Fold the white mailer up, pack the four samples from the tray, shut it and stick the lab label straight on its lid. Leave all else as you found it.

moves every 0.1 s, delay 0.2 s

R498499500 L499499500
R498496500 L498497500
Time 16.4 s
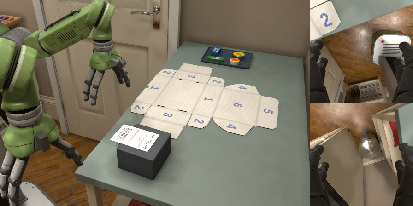C534 R439621353500600500568501573126t518426647i518574647m482574647r482426647e368575377 L460631455500600500432500427126t518574647i518426647m482426647r482574647e388596467

R499490500e501491499 L498490500e501491500
R499481500e501483499 L498481500e501483500
R498474500e501477499 L499473500e501478500
R498474500e501475499 L498473500e501477500
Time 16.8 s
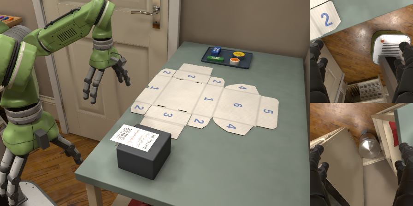C534 R439619353500600500568501573126t518426647i518574647m482574647r482426647e368573377 L460628455500600500432500427126t518574647i518426647m482426647r482574647e388594467

R498476500e501476499 L498475500e501478500
R498481500e500479500 L499480500e501479500
R498488500e500486500 L499488500e501486500
hold
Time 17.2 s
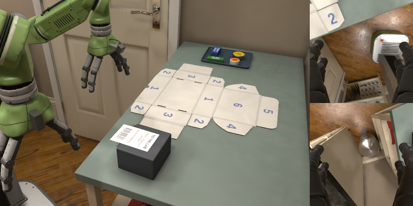C534 R439608353500600500568501573126t518426647i518574647m482574647r482426647e368563377 L460618455501600500432500427126t518574647i518426647m482426647r482574647e388585467

R499499500
hold
hold
hold
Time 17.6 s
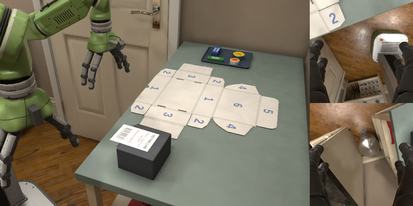C534 R439607353499600500568501573126t518426647i518574647m482574647r482426647e368560377 L460616455500600500432500427126t518574647i518426647m482426647r482574647e388581467

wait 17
R499501498499498499500 L499499499500501500500t500499500i500501500m500501500r500499500
R505510491497488496500t500506500i500494500m500494500r500506500 L499500495500506499500t500494500i500506500m500506500r500494500
R513520481493477491500t500512500i500489500m500489500r500511500 L499501490500513499500t500488500i500512500m500512500r500488500
R523528470487466486500t500511500i500489500m500489500r500511500 L499503484500520499500t500489500i500512500m500512500r500488500
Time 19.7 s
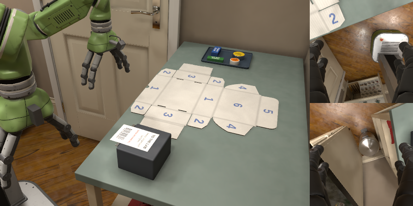C534 R440607352500600499566501575126t518426647i518574647m482574647r482426647e368560377 L460616454500600500431500428126t518573647i518427647m482427647r482573647e389581467

R531530460481459482500t500509499i500489499m500489499r500511499 L500504481500525498500t500491500i500511500m500511500r500489500
R534524450473458481500t500506500i500489500m500489500r500511500 L499504479500527498500t500494500i500511500m500511500r500489500
R533514443465462481500t500505500i500489500m500489500r500511500 L498504479500527498500t500495500i500511500m500511500r500489500
R528500440459467483500t500505500i500488500m500488500r500512500 L498503480500527498500t500495500i500511500m500511500r500489500
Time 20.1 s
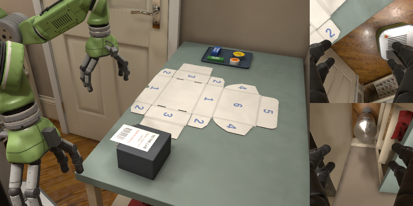C534 R451619338523596484524510597103t518440647i518559647m482559647r482441647e366570376 L460618448502600500413502451103t518560647i518441647m482441647r482559647e389584466

R522488440455471486500t500507500i500489498m500489498r500511498 L498503480500527498500t500493500i500511498m500511498r500489498e501503496
R515475444452475490500t500508500i500489494m500489494r500511494e482520499 L497502479500527498500t500492499i500511493m500511493r500489493
R510467451449477494500t500509500i500488488m500488488r500512488 L497502479500527498500t500492500i500512488m500512488r500488488e500500496
R505460461448480499500t500509498i500489486m500489486r500511486e490510500 L497501479500527498500t500491498i500511486m500511486r500489486e501500496
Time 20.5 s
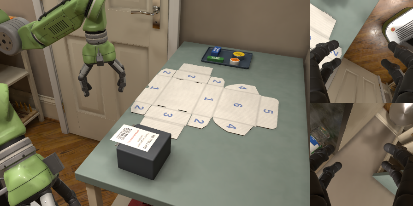C534 R462617313553571453487561578082t518447647i518545646m482545646r482455646e360582374 L460619439505600499401504488082t518553647i518455646m482455646r482545646e390587465

R502458470447482503500t500509494i500496493m500496493r500504493 L496500479500526498500t500491494i500504493m500504493r500496493e501499496
R500455480447484507500t500509491i500497495m500497495r500503495 L496500479501527498500t500491491i500503495m500503495r500497495e501500495
R500457490447485510500t500509488 L495500479501527498500t500491488e501500495
R502460500448486513500t500504494 L495499479500527497500t500496494e501500495
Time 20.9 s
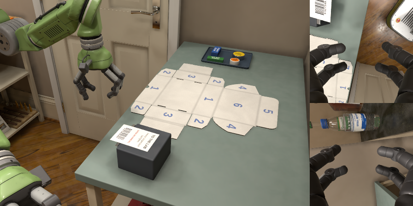C534 R465600297568531434470594513058t518459643i518533633m482533633r482467633e354587374 L458620430507600497404507526058t518541643i518467633m482467633r482533633e390587463

R502467507449487516500t500502496 L495499479500527497500t500497495e502503495
R503474514449487518500t500502496e496501500 L494499479501527497500t500498497e501502495
R504482519450487520500t500503500i500498499m500498499r500502499e496503499 L494500479501527497500t500498500i500503499m500503499r500497499e501500495
R504491522452488522500t500503501i500494498m500494498r500506498 L493500480501527497500t500497502i500506498m500506498r500494498
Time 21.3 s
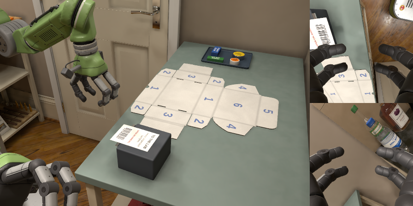C534 R467585298578501437455570444051t518465634i518532631m482532631r482468631e350589374 L457620421509600495421510560050t518534634i518468631m482468631r482532631e390587461

R504498523451488524500t500501499i500501500m500501500r500499500 L493500480501527497500t500499499i500499500m500499500r500501500
R502507525451488526500e495459499 L492499479501527497500t500499497e501502495
R501517526452487529500t500500497e495479499 L492499479501527497500e501502494
R498530524451487533500 L491499479501526496500
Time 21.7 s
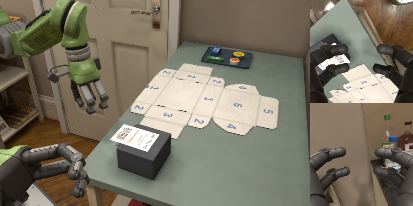C534 R469582306588493454454506411045t518468633i518529630m482529630r482471630e348580374 L454620413511599494450511586045t518532633i518471630m482471630r482529630e390588459

R494536520452487536500e494486499 L491499479501526496500
R486541513457487536500e493489500 L491500480502527496500
R480539507460487535500e492491500 L490500480502527496500
R472539503462486537500e490493502 L489500480502526496500
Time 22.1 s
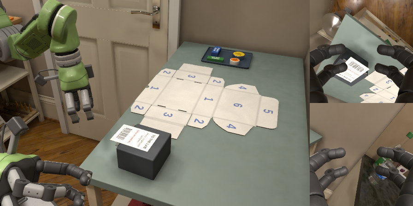C534 R469595316595512470484436425048t518468631i518532631m482532631r482468631e345573375 L451620404513599491486511598048t518532631i518468631m482468631r482532631e390590457

R464537502464485539500e488503505 L489500480502526496500e501504495
R454529500467484540500 L489499480501527496500
R444524502470482542500 L490499480501527496500
R436517507474478543500 L500499477500525500500
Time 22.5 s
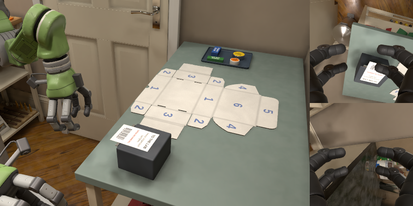C534 R456612318584547473538413468048t518468631i518532631m482532631r482468631e340572376 L447620396515598489524508597048t518532631i518468631m482468631r482532631e390592454

R430514513478475543500 L514499474498522504500
R427509520482470542500 L528499473496516509500
R431505528486465540500 L537499474495512513500e546483472
R455504534495461537500 L541498476495510514500
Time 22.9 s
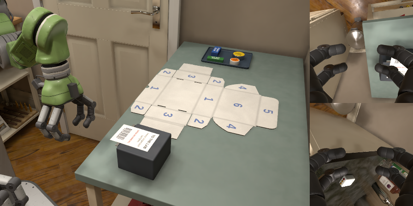C534 R428620322553580474585448513048t518468631i518532631m482532631r482468631e332574381 L448620385509598483555509583048t518532631i518468631m482468631r482532631e394592449

R483506535504461535500 L541498477495510514500
R507509530510466531500 L535499480496508512500
R518509523511474525500 L528498484497506509500
R515504514508485515500 L515499492498503505500
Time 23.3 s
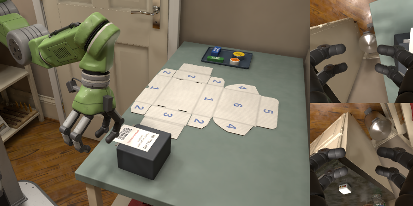C534 R412623335517598489580493560048t518468631i518532631m482532631r482468631e333573382 L463620374485597479564525573048t518532631i518468631m482468631r482532631e413583437

L504498498
hold
hold
hold
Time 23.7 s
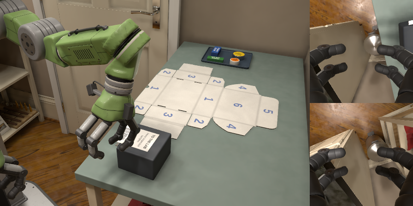C534 R417625339499600500568500573048t518468631i518532631m482532631r482468631e348566376 L469620371478595478565531570048t518532631i518468631m482468631r482532631e423576432

hold
hold
R501501499
Re502522499
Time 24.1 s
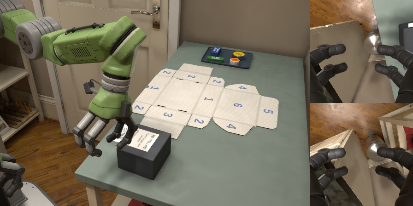C534 R417625340500600500568499573048t518468631i518532631m482532631r482468631e348566376 L468620371478595478565531570048t518532631i518468631m482468631r482532631e423576432

hold
hold
Re502521499
hold
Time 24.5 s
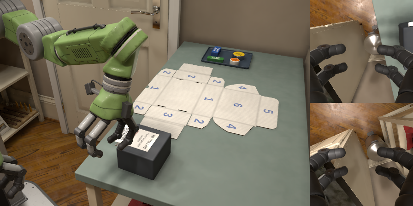C534 R417625339500600500568499573048t518468631i518532631m482532631r482468631e348566376 L469620371478595478565531570048t518532631i518468631m482468631r482532631e423576432

hold
B500502501
B501507503
B502514506
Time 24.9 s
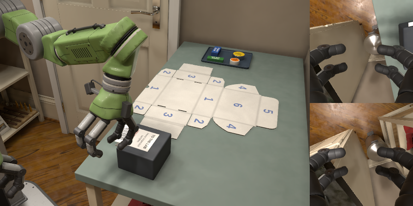C534 R417625339500600500568499573048t518468631i518532631m482532631r482468631e348566376 L469620371478595478565531570048t518532631i518468631m482468631r482532631e423576432

B504522509
B505530512
L503500504499500500500 B505537515
B506543518
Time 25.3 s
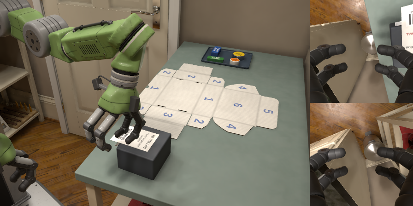C534 R423625345501600501567499574048t518468631i518532631m482532631r482468631e353566379 L474620377479595478563530571048t518532631i518468631m482468631r482532631e427576437

B507549521
B507554523
B507559525
B508563526
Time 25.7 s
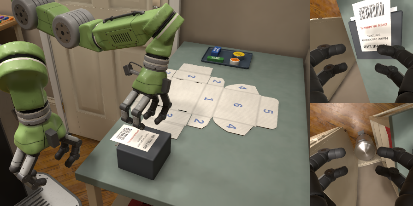C534 R444625362500600501563499578048t518468631i518532631m482532631r482468631e370566391 L493620397481595476559531574048t518532631i518468631m482468631r482532631e440577453

L499499502 B509566527
B509568528
B509568529
B509568529
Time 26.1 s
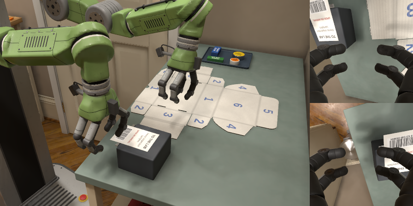C534 R469625388500600501557499582048t518468631i518532631m482532631r482468631e393566411 L516620427482595475554531578048t518532631i518468631m482468631r482532631e459577477

B509567528
B509566527
B508563526
B508559525
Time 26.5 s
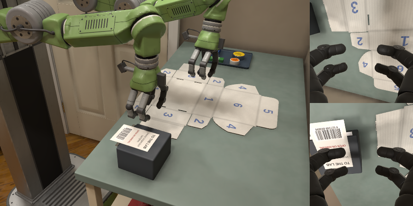C534 R496625419500600500550500587048t518468631i518532631m482532631r482468631e418566435 L539620461484595473547531582048t518532631i518468631m482468631r482532631e478577506

B507555523
B507549521
B506544518
B506537516
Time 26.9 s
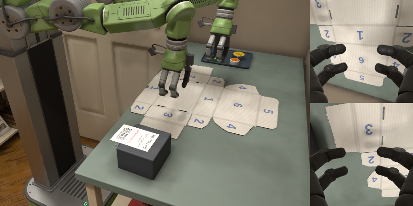C534 R516625446500600500544500590048t518468631i518532631m482532631r482468631e437566458 L556620491486595472541531586048t518532631i518468631m482468631r482532631e492577533

B504531513
B503523510
B502516506
hold
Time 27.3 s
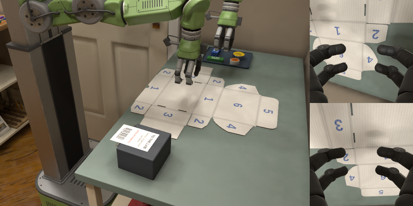C534 R527625464500600500540500592048t518468631i518532631m482532631r482468631e449566473 L565620511487595471537531587048t518532631i518468631m482468631r482532631e500577551

hold
hold
hold
hold
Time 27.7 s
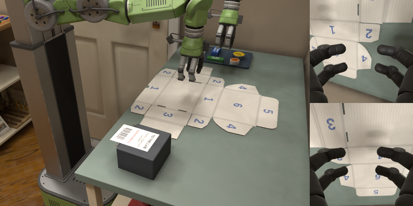C534 R529625467500600500539500592048t518468631i518532631m482532631r482468631e452566477 L567620514488595471537531588048t518532631i518468631m482468631r482532631e502577556

hold
hold
hold
hold
